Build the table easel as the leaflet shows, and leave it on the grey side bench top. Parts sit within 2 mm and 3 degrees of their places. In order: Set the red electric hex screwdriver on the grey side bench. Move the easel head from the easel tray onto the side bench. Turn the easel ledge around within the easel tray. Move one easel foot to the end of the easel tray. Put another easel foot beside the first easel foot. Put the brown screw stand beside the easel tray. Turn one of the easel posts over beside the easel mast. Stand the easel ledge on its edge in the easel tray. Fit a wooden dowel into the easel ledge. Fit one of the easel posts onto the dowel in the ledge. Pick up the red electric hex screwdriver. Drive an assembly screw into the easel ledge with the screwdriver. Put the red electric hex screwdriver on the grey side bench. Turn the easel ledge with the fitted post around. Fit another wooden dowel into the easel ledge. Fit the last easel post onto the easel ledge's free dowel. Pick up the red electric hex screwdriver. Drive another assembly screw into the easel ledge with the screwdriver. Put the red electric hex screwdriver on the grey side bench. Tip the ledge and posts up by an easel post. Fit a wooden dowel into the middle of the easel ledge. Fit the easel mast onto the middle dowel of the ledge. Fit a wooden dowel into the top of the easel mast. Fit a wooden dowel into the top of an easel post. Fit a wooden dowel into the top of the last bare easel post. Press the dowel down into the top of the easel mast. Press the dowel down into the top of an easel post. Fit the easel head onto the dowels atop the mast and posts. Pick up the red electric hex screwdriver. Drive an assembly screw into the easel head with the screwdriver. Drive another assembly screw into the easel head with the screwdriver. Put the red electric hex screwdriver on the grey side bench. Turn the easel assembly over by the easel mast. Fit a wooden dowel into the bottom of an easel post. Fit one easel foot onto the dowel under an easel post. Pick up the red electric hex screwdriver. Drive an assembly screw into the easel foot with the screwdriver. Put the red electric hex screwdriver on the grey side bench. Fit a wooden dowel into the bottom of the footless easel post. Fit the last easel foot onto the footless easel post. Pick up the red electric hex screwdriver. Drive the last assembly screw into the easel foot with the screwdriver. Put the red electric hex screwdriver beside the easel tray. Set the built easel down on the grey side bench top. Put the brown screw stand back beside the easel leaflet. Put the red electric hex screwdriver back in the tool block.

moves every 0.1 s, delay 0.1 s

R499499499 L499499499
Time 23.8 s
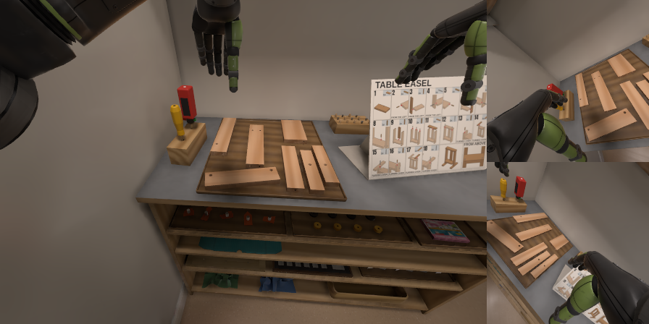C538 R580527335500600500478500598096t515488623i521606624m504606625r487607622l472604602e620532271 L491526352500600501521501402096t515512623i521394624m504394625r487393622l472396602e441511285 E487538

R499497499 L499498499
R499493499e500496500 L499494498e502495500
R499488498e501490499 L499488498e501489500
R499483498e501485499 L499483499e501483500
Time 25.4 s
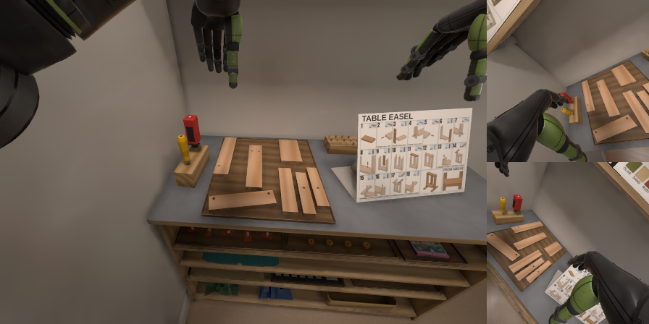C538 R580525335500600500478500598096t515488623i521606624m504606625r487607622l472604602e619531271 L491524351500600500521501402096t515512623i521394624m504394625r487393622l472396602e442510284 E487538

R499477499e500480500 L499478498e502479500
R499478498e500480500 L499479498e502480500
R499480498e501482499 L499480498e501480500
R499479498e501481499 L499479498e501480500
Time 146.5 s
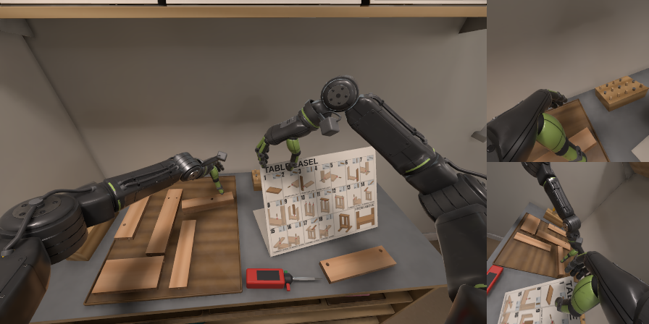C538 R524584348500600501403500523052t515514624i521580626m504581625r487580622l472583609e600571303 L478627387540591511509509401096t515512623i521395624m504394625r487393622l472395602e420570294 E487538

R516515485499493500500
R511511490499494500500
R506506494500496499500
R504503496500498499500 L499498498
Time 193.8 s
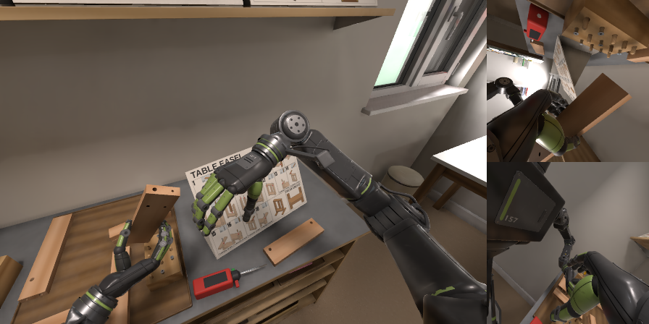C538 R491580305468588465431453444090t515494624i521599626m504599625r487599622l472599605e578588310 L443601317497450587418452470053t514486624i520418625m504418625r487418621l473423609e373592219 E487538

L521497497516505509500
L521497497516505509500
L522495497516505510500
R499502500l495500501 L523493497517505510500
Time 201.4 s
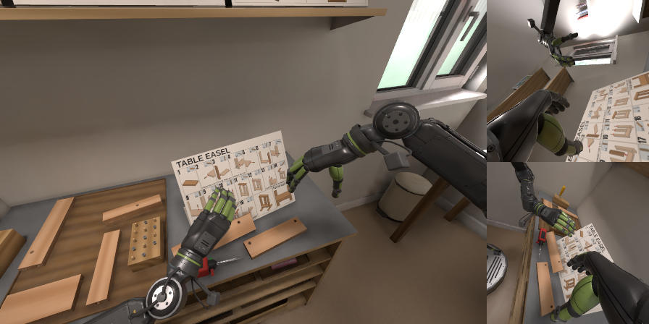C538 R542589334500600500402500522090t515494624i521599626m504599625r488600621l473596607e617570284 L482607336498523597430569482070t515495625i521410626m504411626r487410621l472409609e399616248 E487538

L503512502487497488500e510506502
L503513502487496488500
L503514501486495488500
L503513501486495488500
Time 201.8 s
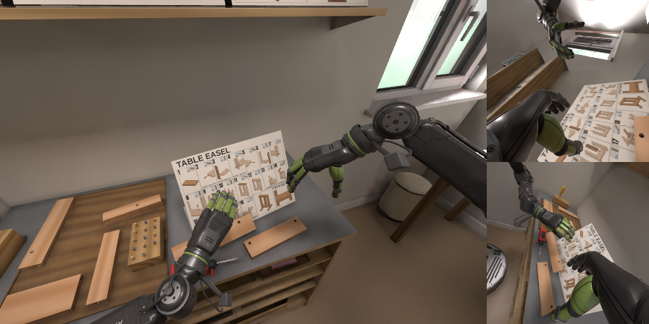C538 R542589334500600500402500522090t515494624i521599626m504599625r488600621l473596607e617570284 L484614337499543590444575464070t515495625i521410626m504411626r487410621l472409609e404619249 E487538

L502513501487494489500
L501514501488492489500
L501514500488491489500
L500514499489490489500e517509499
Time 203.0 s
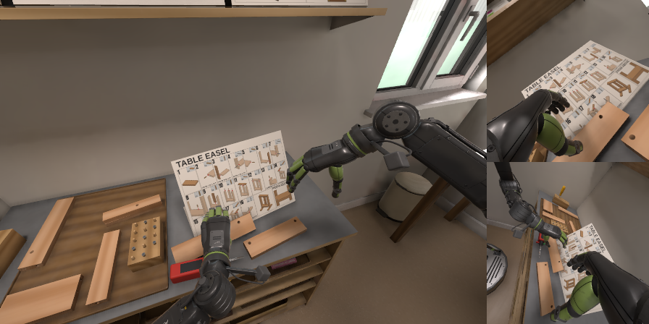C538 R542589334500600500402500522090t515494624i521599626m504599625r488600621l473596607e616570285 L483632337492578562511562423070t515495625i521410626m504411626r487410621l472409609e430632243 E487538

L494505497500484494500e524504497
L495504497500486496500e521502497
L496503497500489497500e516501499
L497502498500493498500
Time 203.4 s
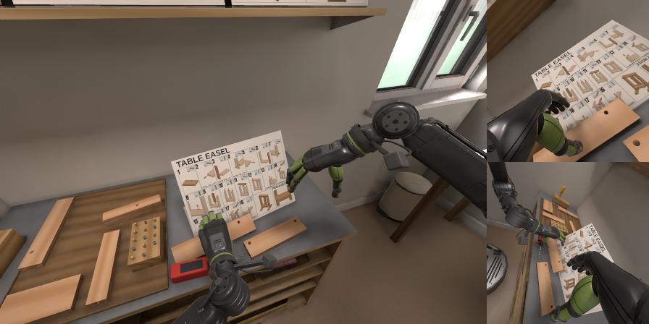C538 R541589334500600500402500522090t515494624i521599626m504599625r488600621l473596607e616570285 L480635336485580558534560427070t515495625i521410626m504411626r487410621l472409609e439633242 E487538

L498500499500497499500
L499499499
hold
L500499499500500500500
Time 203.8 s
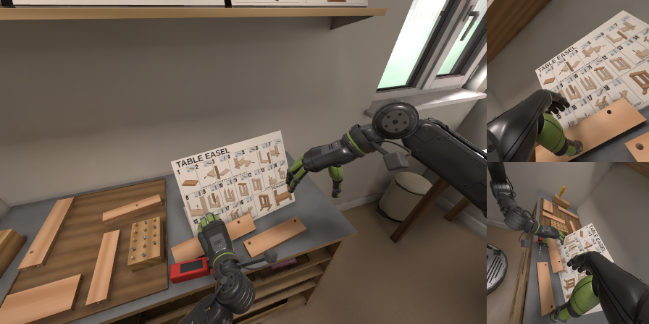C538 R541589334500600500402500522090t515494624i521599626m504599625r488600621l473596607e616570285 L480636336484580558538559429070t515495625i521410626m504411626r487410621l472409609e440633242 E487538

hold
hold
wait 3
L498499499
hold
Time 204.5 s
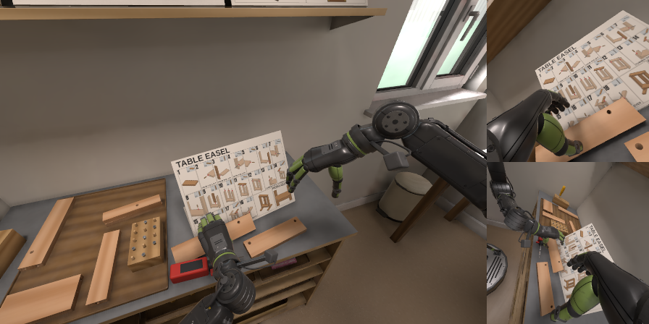C538 R541589334500600500402500522090t515494624i521599626m504599625r488600621l473596607e616570285 L480636336484580557538559429070t515495625i521410626m504411626r487410621l472409609e440633242 E487538

hold
hold
L500507500t500495500i500502500m500502500r500502500l500501500
L500515502t501474498i500513500m500507499
L500518503499500501500t500489500i500505500m500504499
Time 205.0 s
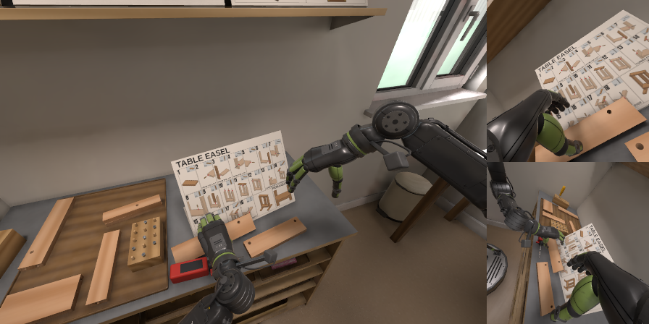C538 R541589334500600500402500522090t515494624i521599626m504599625r488600621l473596607e616570285 L480638336484580557538559429065t515492625i521412626m504412626r487411621l473412609e440633241 E487538

L500517504t500507500i500498500m500499500
L499515504
L498511504
L498509505m500499500
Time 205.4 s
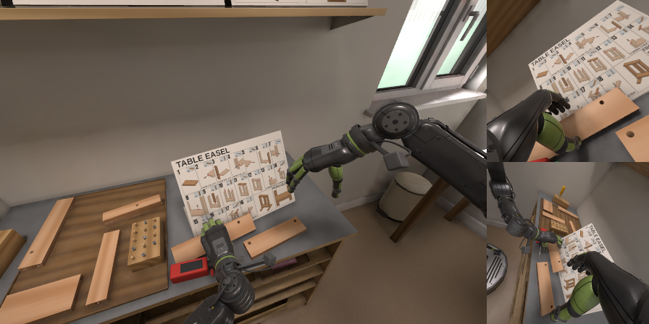C538 R541589334500600500402500522090t515494624i521599626m504599625r488600621l473596607e616570285 L480646338483581557537559428063t515492625i521413626m504413625r487412621l473414610e440633241 E487538

L498507505
L498505503
L498503502
hold
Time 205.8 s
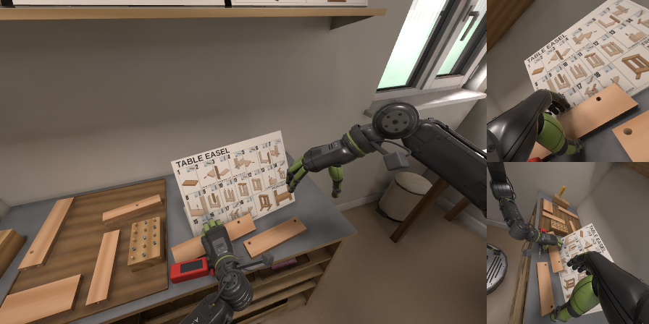C538 R541589334500600500402500522090t515494624i521599626m504599625r488600621l473596607e616570285 L479649340483581557537559428065t515493625i521413626m504413625r487412621l473414610e440633242 E487538

hold
hold
L499500499
L499501499
L499501500
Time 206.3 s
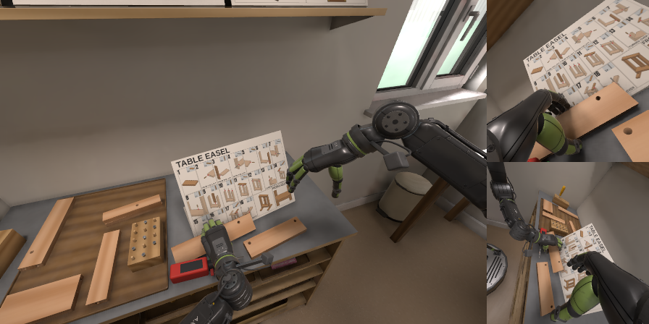C538 R541589334500600500402500522090t515494624i521599626m504599625r488600621l473596607e616570285 L479650341483581557538559428065t515493625i521413626m504413625r487412621l473414610e440633242 E487538

L499501500
L499499499
hold
hold
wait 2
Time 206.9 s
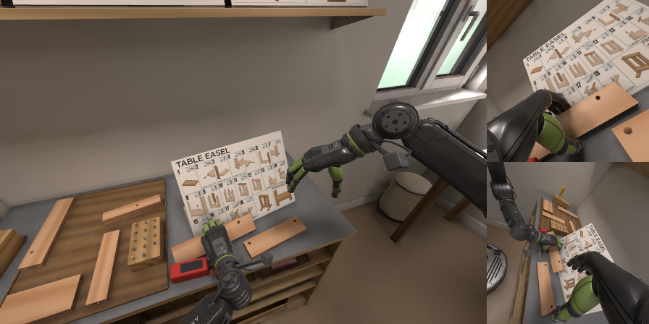C538 R541589334500600500402500522090t515494624i521599626m504599625r488600621l473596607e616570285 L479650341483581557538558428065t515493625i521413626m504413625r487412621l473414610e440633242 E487538

hold
L500499499i500499500r500503500l499499499
Lt500492500i500503500m500503500l499499499
Lt501481499i500509500m500505500
Lt501471496i499515499m500508499
L499499500t501478496i499511499m500507499r500504500l499501499
Lt501483497l499501498
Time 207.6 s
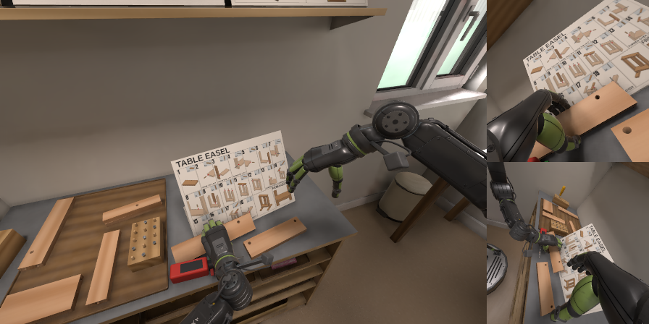C538 R541589334500600500402500522090t515494624i521599626m504599625r488600621l473596607e616570285 L479649341483581557538559428048t516480624i521417626m504417625r487415621l473417611e440633242 E487538

L498502500499500500500t500493498i500506499m500503499
L498502500t501489497i500508499m500504499
Lt501482496i500511499m500506499r500503500
Ll500499500
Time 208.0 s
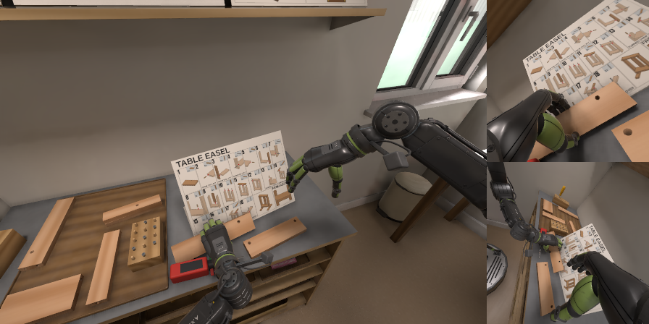C538 R541589334500600500402500522090t515494624i521599626m504599625r488600621l473596607e616570285 L479649341483581556538558428048t516480624i521417625m504417625r487417621l473417609e440633243 E487538

Lt501476494i500518498m500512499l500506500
Lt501475494m500513499l500507500
hold
Lt501474493r500503500
L499502499
L499500499
L499497499
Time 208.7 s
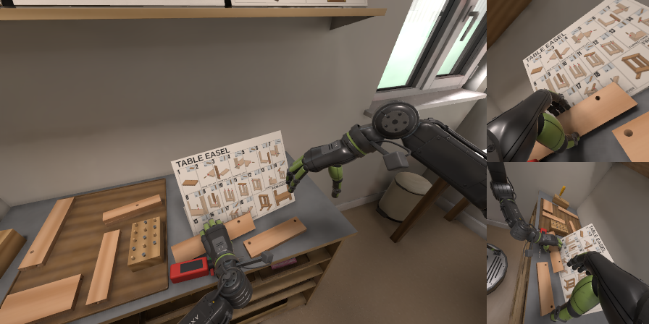C538 R541589334500600500402500522090t515494624i521599626m504599625r488600621l473596607e616570285 L479649341483581556538558428047t516481624i521419625m504419625r487418622l473424609e440633243 E487538

L499494499
L499493499
L499493499
L499494499
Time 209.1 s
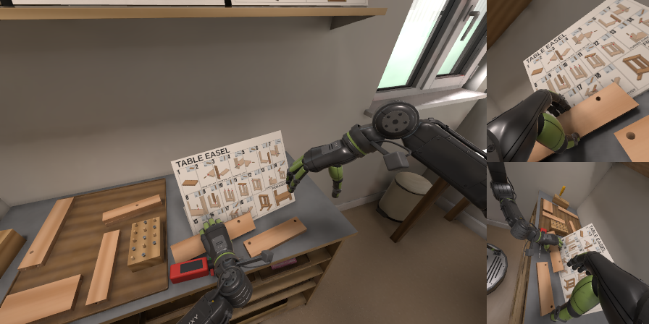C538 R541589334500600500402500522090t515494624i521599626m504599625r488600621l473596607e616570284 L479647341483581556538558427047t516482624i521420625m504420625r487419622l473424609e440633243 E487538

L499495499
hold
hold
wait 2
L501490496
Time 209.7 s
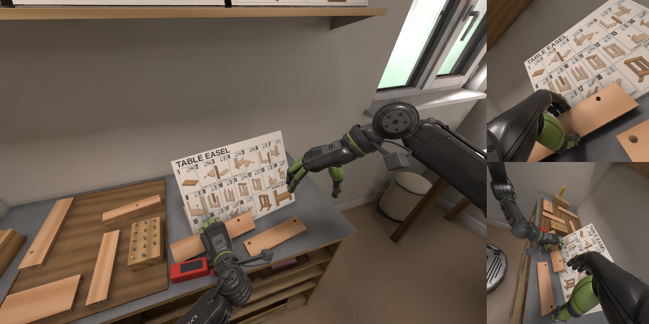C538 R541589334500600500402500522090t515494624i521599626m504599625r488600621l473596607e616570284 L479646341483581556538558428047t516482625i521420625m504420625r487419622l473424609e440633243 E487538

L501481494
L499478494500501500500
L496478494499502500500
L490479493498505501500
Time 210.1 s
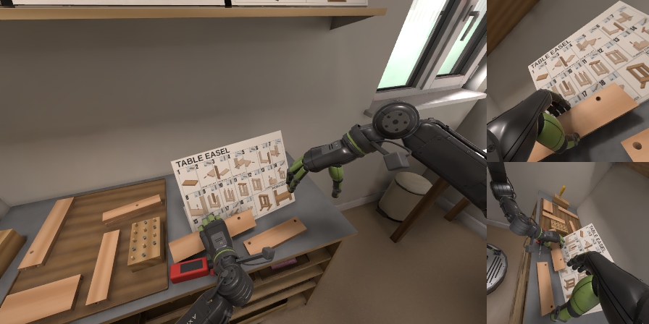C538 R541589334500600500402500522090t515494624i521599626m504599625r488600621l473596607e616570284 L479639339484581556537558427047t516482625i521420625m504420625r487419622l473424609e440633242 E487538

L483480493497508502500e476498501
L475480492495512502500e464495501
L469479491493515503500e456492500
L467478491492516503500e452487501
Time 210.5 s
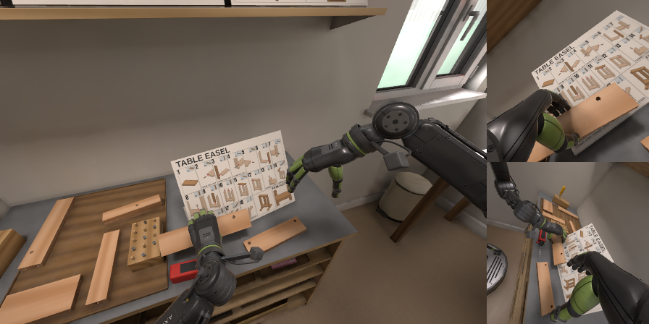C538 R541589334500600500402500522090t515494624i521599626m504599625r488600621l473596607e616570285 L471631336489585552524553419047t516482625i521421625m504420625r487419622l473424609e425631242 E487538

L467478491492517503500e450483502
L467478491493517503500e449478502
L467478490493517503500e448473501
L468478490492517503500e450468499
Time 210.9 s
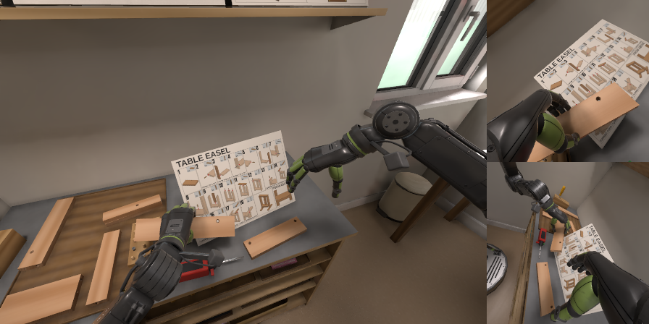C538 R542589334500600500402500522090t515494624i521599626m504599625r488600621l473596607e617570284 L457622332497590544499544410047t516482625i521421625m504420625r487419622l473424609e403621243 E487538

L467479491492517503500e452463497
L467479491492516503500
L468479491492516503500
L469481491492516502500
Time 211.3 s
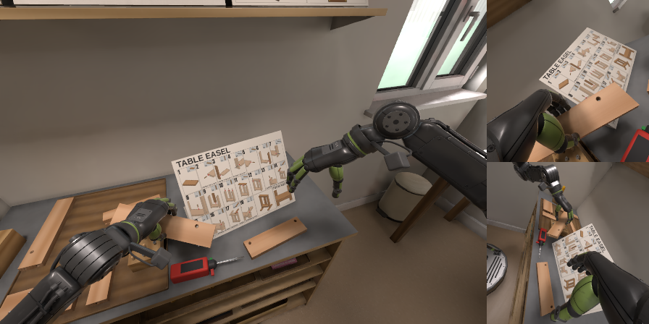C538 R542589334500600500402500522090t515494624i521599626m504599625r488600621l473596607e617570284 L443614328501594533473532409047t516482625i521421625m504420626r487419622l473424609e384605241 E487538

L469484491492516502500
L469488491492516503500
L470493492492517503500
L471498493492517503500
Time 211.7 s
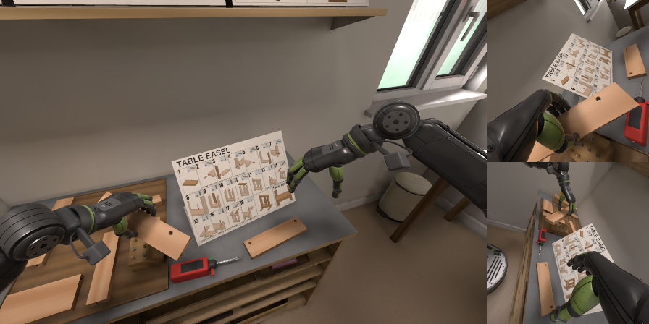C538 R542589334500600500402500522090t515494624i521599626m504599625r488600621l473596607e617570284 L430609324503598521450519415047t516482624i521421625m504420626r487419622l473424609e373590236 E487538

L472503493492516503500t503473493i499514498m501509498r500502500
L473509493492516502500
L474514493493517503500
L476521493493517503500
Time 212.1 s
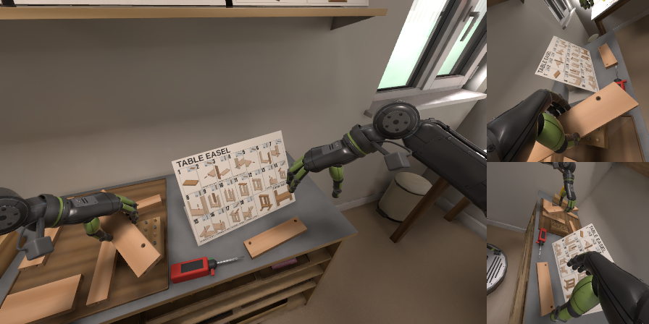C538 R542589334500600500402500522090t515494624i521599626m504599625r488600621l473596607e617570284 L418611321503600508430508429047t517482625i521420625m504420625r487419622l473424609e372586235 E487538

L477526494492516503500
L478532495492516504500
L478536495493516504500
L480536495493515503500
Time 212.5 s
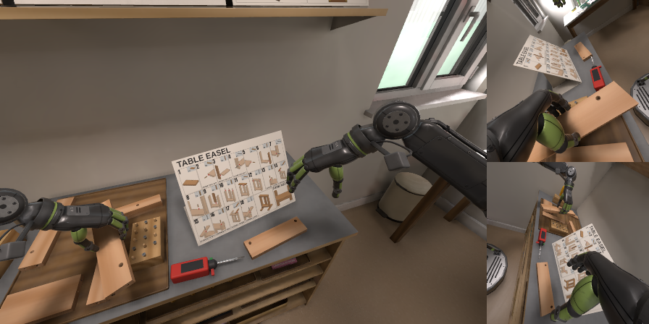C538 R542589334500600500402500522090t515494624i521599626m504599625r488600621l473596607e617570284 L407625319498600496415496448047t517482625i521420625m504420625r487419622l473424609e374589239 E487538

L482532495494513503500
L486524496496511503500
L490517497497508502500
L494509498498505501500t501473492m500509498r501502499
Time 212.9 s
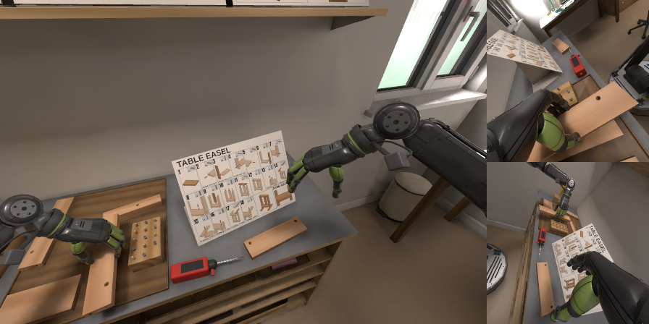C538 R542589333500600500402500522090t515494624i521599626m504599625r488600621l473596607e617570284 L399638317493599489407490466047t517482625i521420625m504420625r487419622l473424609e377592244 E487538

L497504498499503501500
L499501499
hold
hold
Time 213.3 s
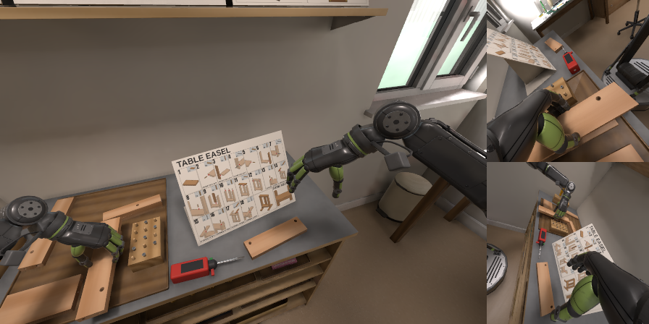C538 R542589333500600500402500522090t515494624i521599626m504599625r488600621l473596607e617570284 L398640317492599488406488469047t516482624i521420625m504420625r488420621l473424609e377592245 E487538

hold
hold
hold
L499505499
L498511498501499499500
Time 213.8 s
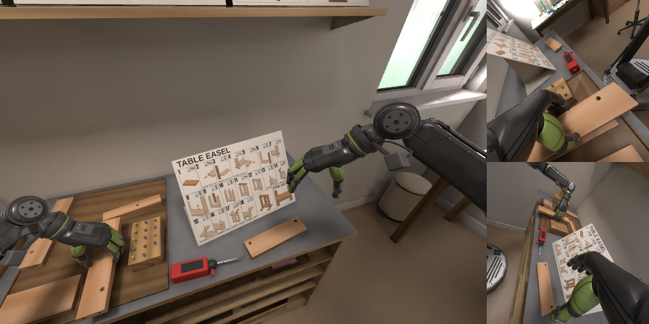C538 R542589333500600500402500522090t515494624i521599626m504599625r488600621l473596607e617570284 L398640317492599488406488469047t516482624i521420625m504420625r488420621l473424609e377592245 E487538

L498512498
L499508499
L500506499
L500504499
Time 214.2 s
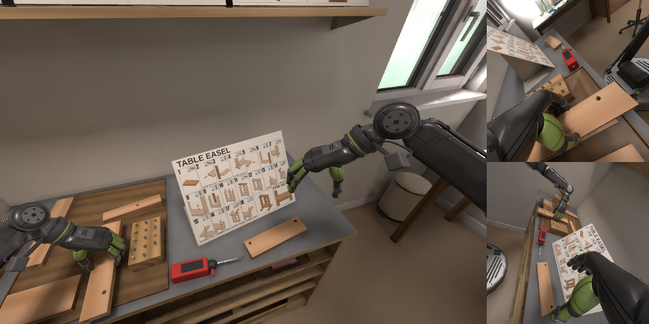C538 R542589333500600500402500522090t515494624i521599626m504599625r488600621l473596607e617570284 L397646317493599488406489468047t516482624i521420625m504420625r488420621l473424609e378594244 E487538

hold
hold
L500500499t500486497i500507499m500505499r500501500
Lt501500500i500501500m500501500r500500501
Lt500502500i500498500m500498500r500498500l500498500
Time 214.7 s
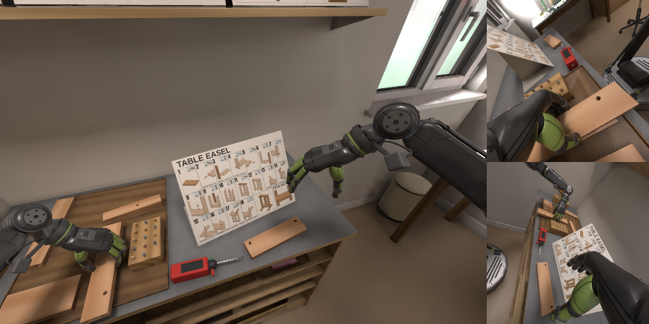C538 R542589334500600500402500522090t515494624i521599626m504599625r488600621l473596607e617570284 L397647317493599488406489468047t516482624i521420625m504420625r488420621l473424609e378594244 E487538

L500500499t500504500i500496500m500496500r500495500l500495500
Lt499513500i500490500m500490500r500490500l500488500
Lt499514500i500493500m500493500r500495500l501492501
Lt498512500i500498500m500499500r500499500
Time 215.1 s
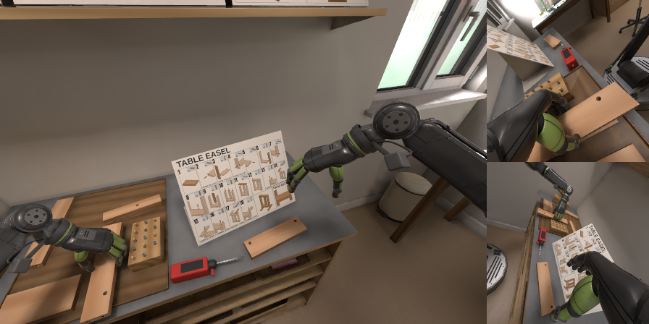C538 R542589334500600500402500522090t515494624i521599626m504599625r488600621l473596607e617570284 L397647317492599488406489468063t516491624i521413626m504412626r488412622l472414609e378594244 E487538

Lt499502500i500502500l500498500
Lt500497500
Lt500496500
hold
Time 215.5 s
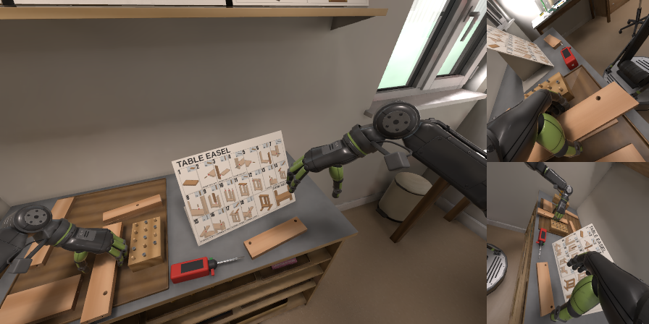C538 R542589334500600500402500522090t515494624i521599626m504599625r488600621l473596607e617570284 L397647317493599488406489468067t515495624i521413626m504413626r488412621l473411609e378594244 E487538

hold
L500489499t500499500r499500500
L501480499
L504473501501498500500
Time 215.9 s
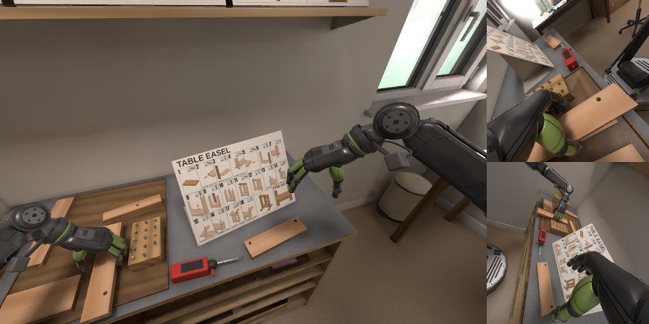C538 R542589333500600500402500522090t515494624i521599626m504599625r488600621l473596607e617570284 L397643317493599488406489468065t515493624i521413626m504413626r487413622l473411609e377593244 E487538

L509471503501495500500
L518473506502490499500
L527479510502485499500
L531482511502483499500
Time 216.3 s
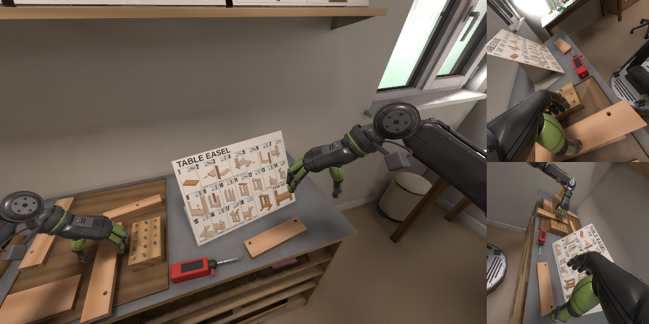C538 R542589334500600500402500522090t515494624i521599626m504599625r488600621l473596607e617570284 L405632320495599490411491455065t515493624i521413626m504413626r487413622l473411609e376591243 E487538

L531483511503483500500
L528486511503483500500
L526490510503483499500
L525493509503483499500
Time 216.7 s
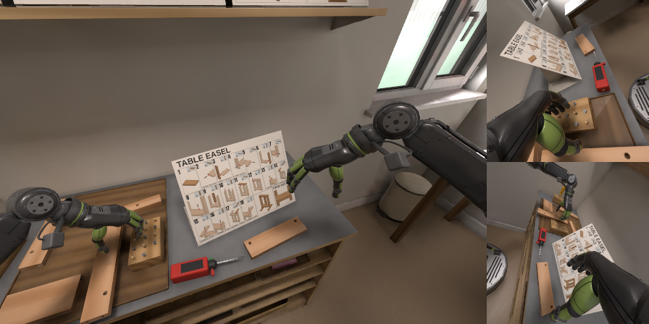C538 R542589334500600500402500522090t515494624i521599626m504599625r488600621l473596607e617570284 L418626325497600493426493433065t515493624i521413626m504413626r487413622l473411609e377593245 E487538

L524496508502483499500
L522499508502483500500
L521502508503483500500
L521504507503483499500e507508506
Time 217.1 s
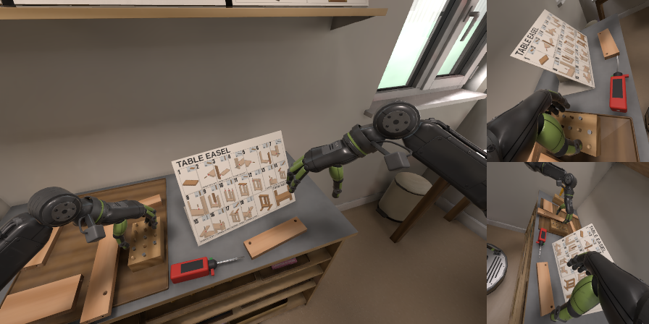C538 R542589334500600500402500522090t515494624i521599626m504599625r488600621l473596607e617570284 L428626329499600496446496416065t515493624i521413626m504413626r487413622l473411609e380596247 E487538

L519505507503483499500
L515504506503486500500
L512503504502489500500
L508503502501492500500
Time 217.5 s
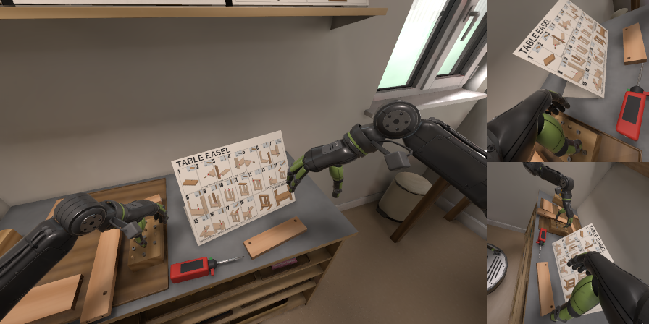C538 R542589334500600500402500522090t515494624i521599626m504599625r488600621l473596607e617570284 L435628332501600500465500406065t515493624i521413626m504413626r487413622l473411609e383600249 E487538

L504502501501495500500
L502500500
hold
hold
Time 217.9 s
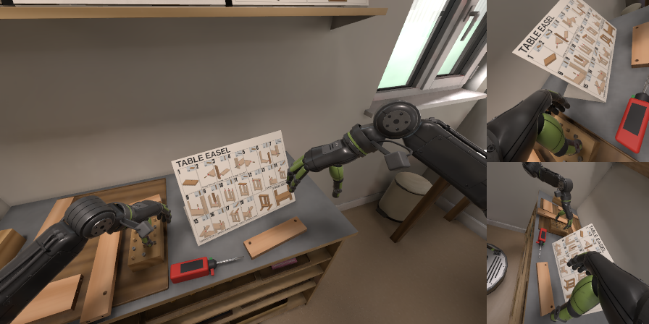C538 R542589334500600500402500522090t515494624i521599626m504599625r488600621l473596607e617570284 L436629333501600501469501405065t515493624i521413626m504413626r487413622l473411609e385601250 E487538

hold
B501501503
B503503512
B506507525
B509510538
B512513549
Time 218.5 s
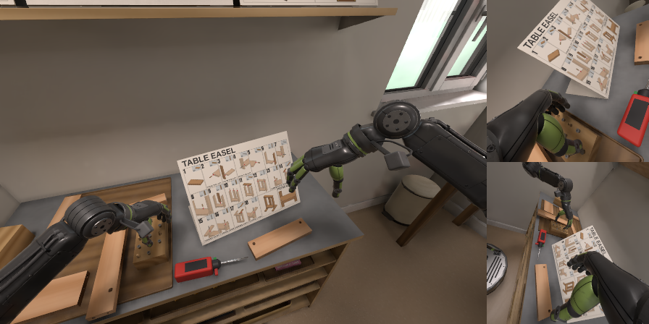C538 R541589334500600500402500522090t515494624i521599626m504599625r488600621l473596607e614570288 L436629333501600501469501405065t515493624i521413626m504413626r487413622l473411609e382601249 E487538

B514516559
B516519566
B517520571
B518520574
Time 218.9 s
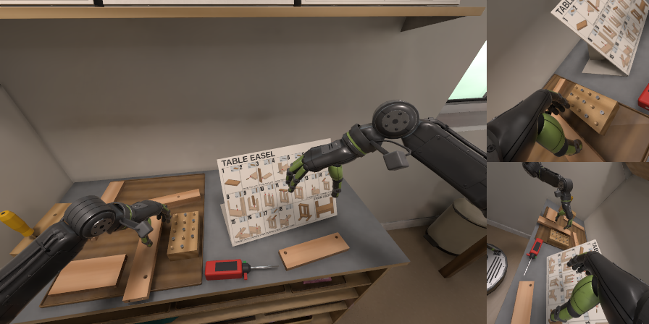C538 R541589334500600500402500522090t515494624i521599626m504599625r488600621l473596607e613570288 L436629333501600501469501405065t515493624i521413626m504413626r487413622l473411609e382601247 E487538

B518521575
B517521573
B516519568
B515517562
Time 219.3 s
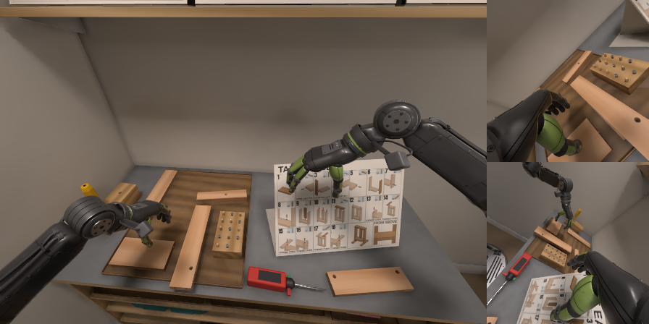C538 R542589333500600500402500522090t515494624i521599626m504599625r488600621l473596607e614570287 L436629333501600501469501405065t515493624i521413626m504413626r487413622l473411609e383601247 E487538

B512514553
B510511542
B507508530
B504505517
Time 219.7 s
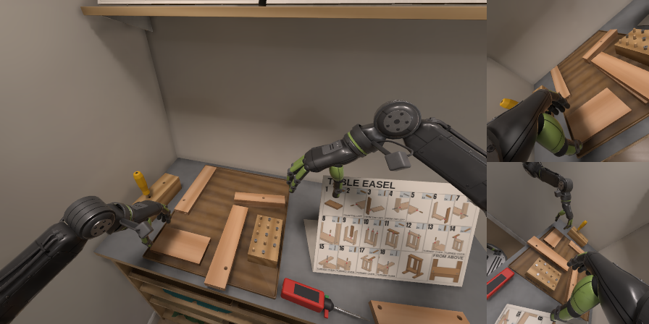C538 R542589333500600500402500522090t515494624i521599626m504599625r488600621l473596607e617570285 L436629332501600501469501405065t515493624i521413626m504413626r487413622l473411609e385601249 E487538

hold
hold
hold
hold
